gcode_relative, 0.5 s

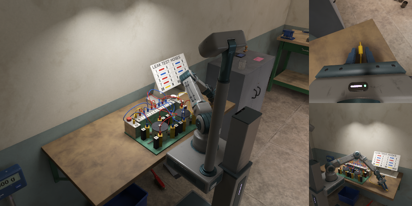R 375 -628 20, -19 -68 -70, -96 26 1, 28. Base. Camera -557 998 1094, 62 -59 -52, -68 -73 1

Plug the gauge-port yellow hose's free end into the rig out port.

G91 G1 X0.5 Y-0.1 Z-2.4 A0.4 B-0.3 C0.0 S0.4
